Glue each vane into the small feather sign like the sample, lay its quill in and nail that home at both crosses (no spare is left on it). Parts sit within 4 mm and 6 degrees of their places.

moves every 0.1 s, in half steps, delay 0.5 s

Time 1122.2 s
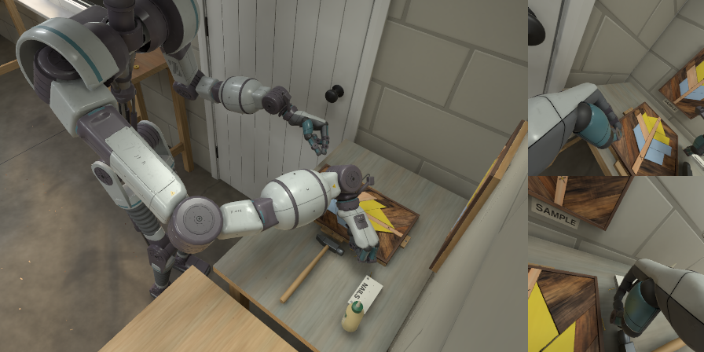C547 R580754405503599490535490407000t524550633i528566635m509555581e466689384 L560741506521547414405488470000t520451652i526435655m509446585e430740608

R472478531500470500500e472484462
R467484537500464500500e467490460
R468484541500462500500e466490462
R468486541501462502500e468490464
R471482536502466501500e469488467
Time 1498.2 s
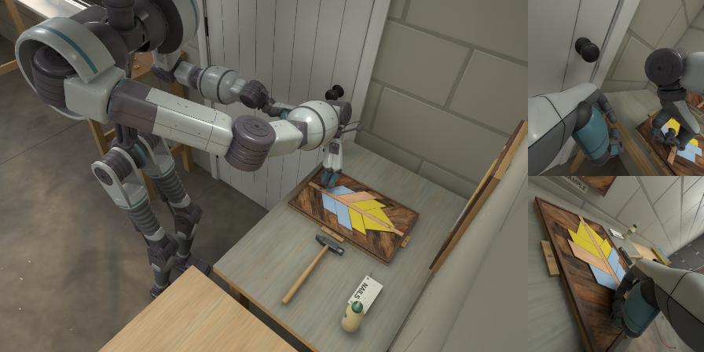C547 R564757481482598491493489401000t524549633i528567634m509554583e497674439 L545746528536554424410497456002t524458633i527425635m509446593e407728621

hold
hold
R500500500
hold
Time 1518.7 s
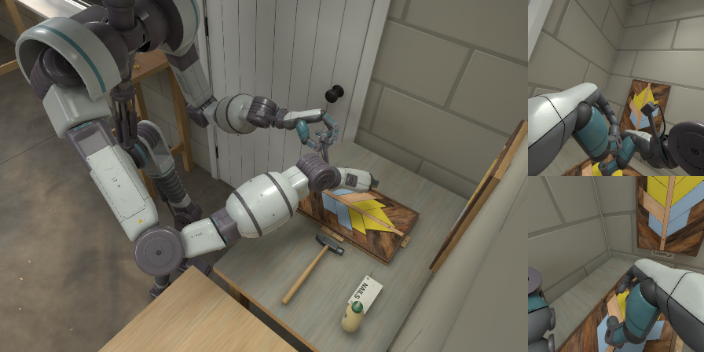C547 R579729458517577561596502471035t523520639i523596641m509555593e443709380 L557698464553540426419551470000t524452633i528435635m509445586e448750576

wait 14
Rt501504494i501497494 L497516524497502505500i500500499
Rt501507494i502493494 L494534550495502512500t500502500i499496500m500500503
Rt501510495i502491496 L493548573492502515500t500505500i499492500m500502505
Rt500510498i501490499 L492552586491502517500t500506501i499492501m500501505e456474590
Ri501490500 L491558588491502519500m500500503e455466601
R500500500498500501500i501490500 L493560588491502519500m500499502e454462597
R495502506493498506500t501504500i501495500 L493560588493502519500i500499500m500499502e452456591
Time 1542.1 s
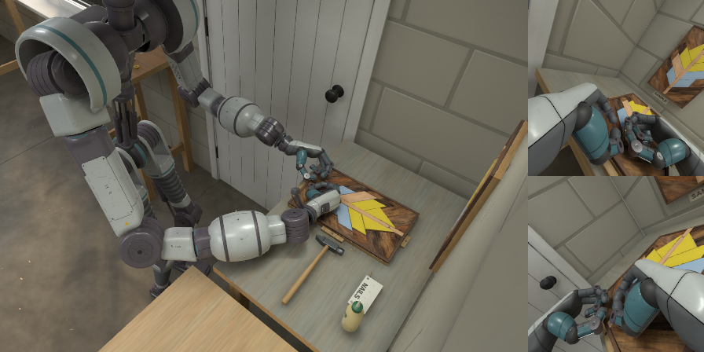C547 R559753475497536593600498504000t524550633i528564635m509555582e422737404 L557753482528544415405501469002t524458634i527426636m509446593e436743600

R501508498
Rm500500501
R501510498
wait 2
R501508498t500503498i501497498
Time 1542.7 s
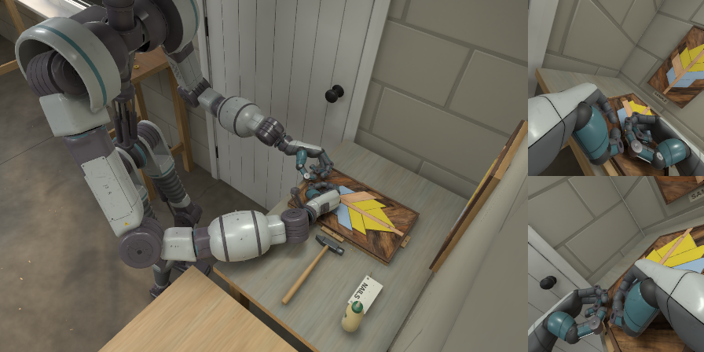C547 R559753475497536593600498504000t524550633i528564635m508554583e422737404 L557753482528544415405501469002t524458634i527426636m509446593e436743600

R501506498m501501499
R502504499e500498494
R500502500m501501498
hold
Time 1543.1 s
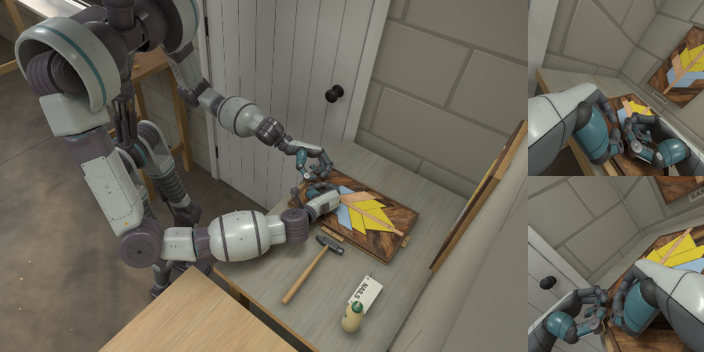C547 R559753475497536593600498504000t525550633i528564635m508554584e422737404 L557753482528544415405501469002t524458634i527426636m509446593e436743600

hold
hold
R500502500496502501500
R500502500492502500500
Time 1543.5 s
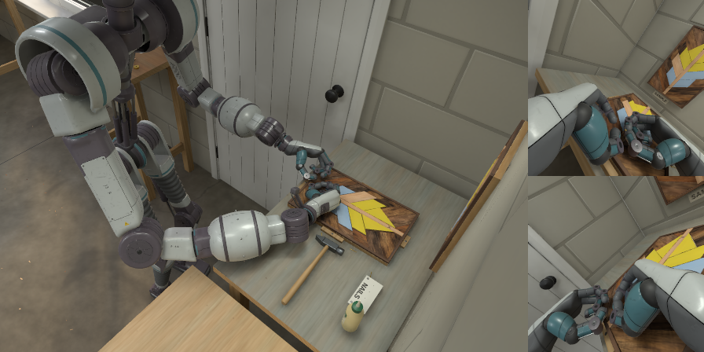C547 R559753475497536593600498504000t525550633i529564635m509555583e422737403 L557753482528544415405501469002t524458634i527426636m509446593e436743600

R499502498490500501500
R499500498490500501500
R501502498492500502500
R500504500i500497499
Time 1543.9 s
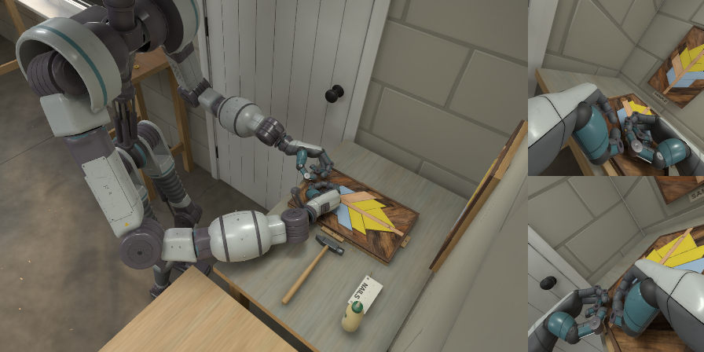C547 R559753476497537593600499504000t525550633i529564635m509555582e422737403 L558753482528544415405501469002t524458634i527426636m509446593e436743600

R500504500t500502499i500498499m500500501
R500506500
hold
Ri500497498
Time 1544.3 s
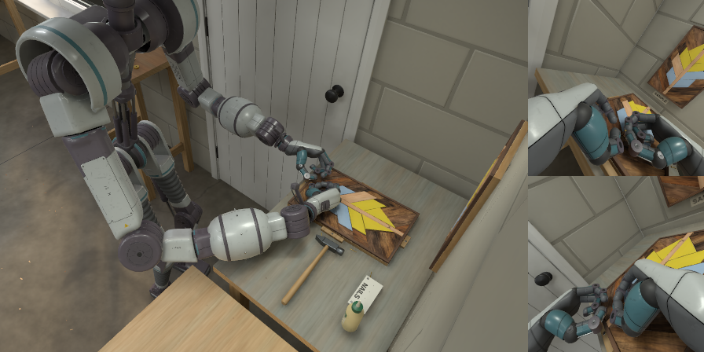C547 R559753475497544590600499504000t525550633i529564635m509555581e423735400 L558753482528544415405501469002t524458634i527426636m509446593e436743600

Rt499503499
Rm500500499
hold
hold
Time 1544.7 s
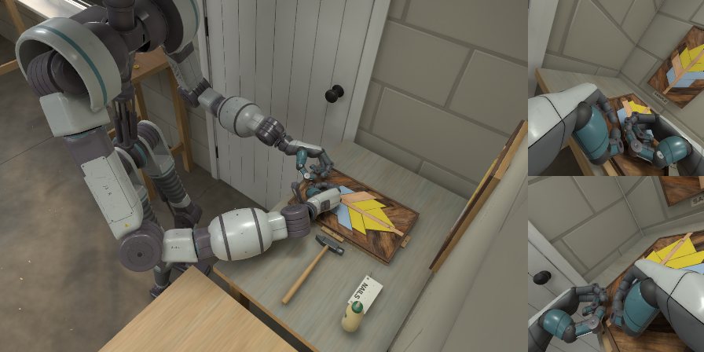C547 R559753475497544590600499504000t525550633i528564635m509555582e423735400 L557753482528544415405501469002t524458634i527426636m509446593e436743600

R500506500t500502499
hold
R499508498
hold
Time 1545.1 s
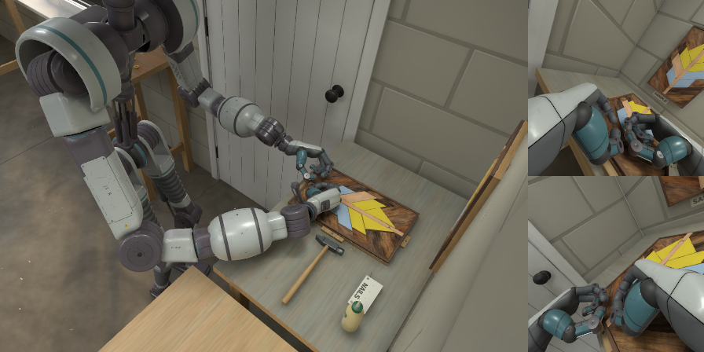C547 R559753475497544590600499504000t525551633i528565635m509555581e423735400 L557753482528544415405501469002t524458634i527426636m509446593e436743600

hold
hold
R499504498
R499500498
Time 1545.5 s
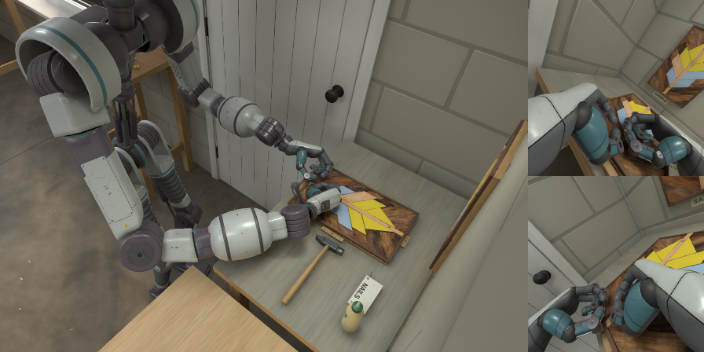C547 R559754475497544590600499504000t524551633i528564635m509555581e423735400 L557753482528544415405501469002t524458634i527426636m509446593e436743600

R502496499
R502492501
R507492504506500500500
R512492507511500501500
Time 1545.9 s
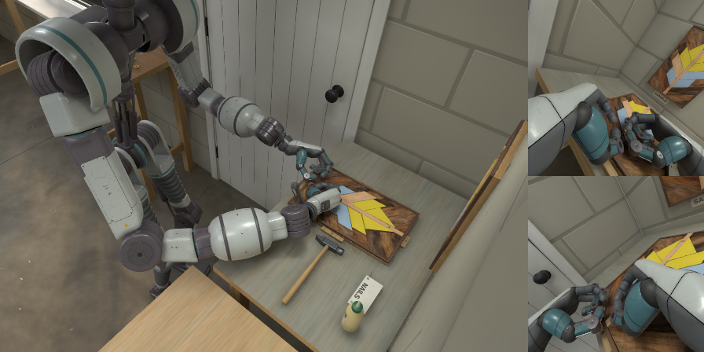C547 R559754475497544590600499504000t524551633i528564635m509555581e423735400 L557753482528544415405501469002t524458634i527426636m509446593e436743600

R517496509513502500500
R517496509512502498500
R517496508510500499500
R515496508511500501500
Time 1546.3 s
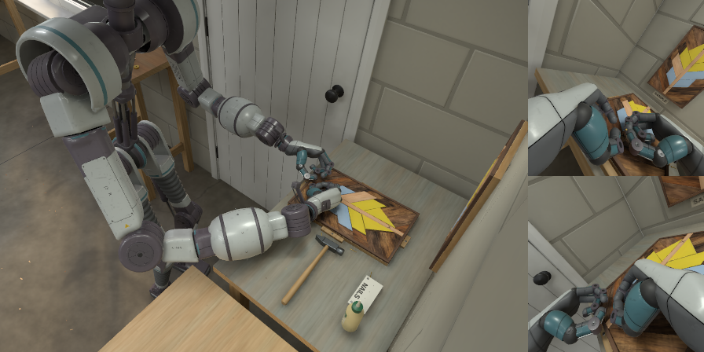C547 R560752475497543590600499504000t524551633i528564635m509555581e424735400 L558753482528544415405501469002t524458634i527426636m509446593e436743600

hold
hold
R500498500
hold
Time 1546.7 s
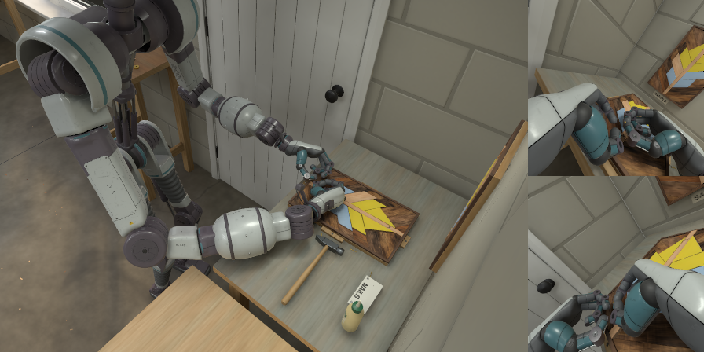C547 R563751477497535594600499504000t524551633i528564635m509555581e426736405 L558753482528544415405501469002t524458634i527426636m509446593e436743600

R500498500
R500480500
R500458500
R494448502
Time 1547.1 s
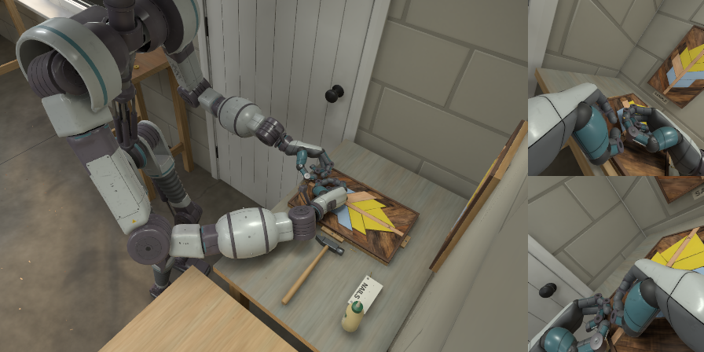C547 R564750478497532595600499503000t524551633i528564635m509555581e427737407 L558753482528544415405501469002t524458634i527426636m509446593e436743600

R485450505502500499500
R467452508508500500500
R452454512515500500500e459510489
R442458515517500501500e450514492
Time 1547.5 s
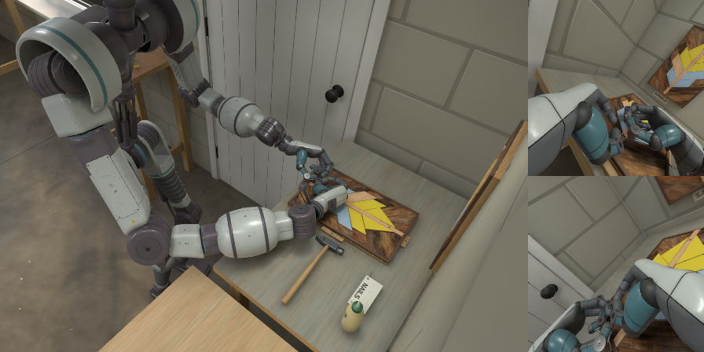C547 R565746478497532595600499503000t524551633i528564635m509555581e428736405 L558753482528544415405501469002t524458634i527426636m509446593e436743600

R440460516519498501500e448516499
R446466514516498499500
R459474510513500500500
R477486507
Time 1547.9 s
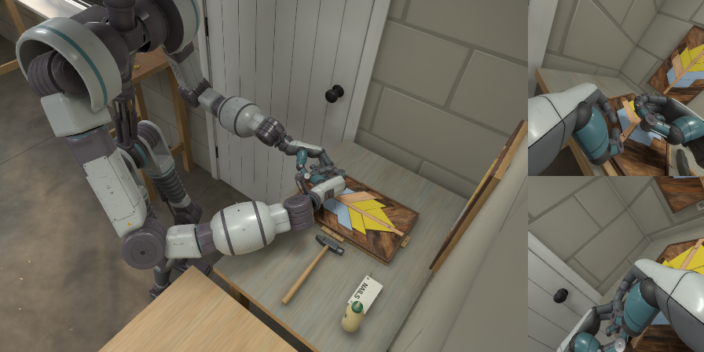C547 R558735480498527596600499503000t524551633i528564635m509555581e422736402 L558753482528544415405501469002t524458634i527426636m509446593e436743600

hold
R500500500502498499500t501501500i501498499m500500501
R500500500m500500502
Ri500498499m500500503
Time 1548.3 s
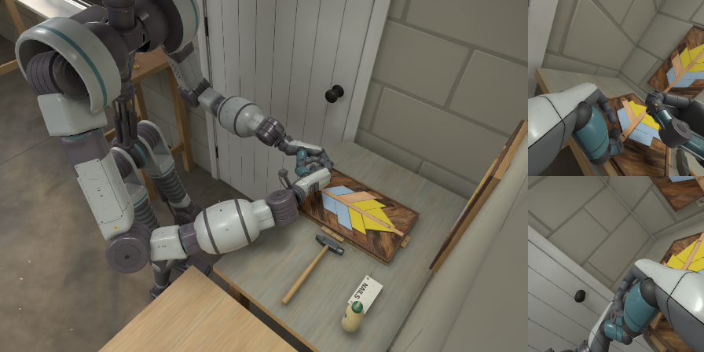C547 R547727482498517599600499503000t524551633i528564635m509555581e412739401 L557753482528544415405501469002t524458634i527426636m509446593e436743600

hold
Rm500500502
R500500500502506499500
R498498501502514499500
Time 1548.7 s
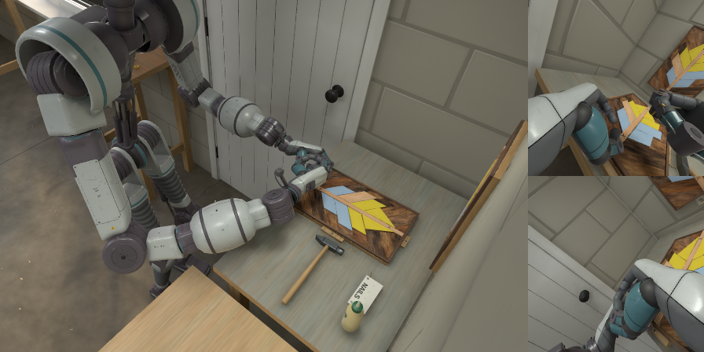C547 R546726483497515599600499503000t524551633i528564635m509555582e412739401 L558753482528544415405501469002t524458634i527426636m509446593e436743600

R494494502502524499500
R492490502504532499500
R491492505506536498500
R492490507508536498500
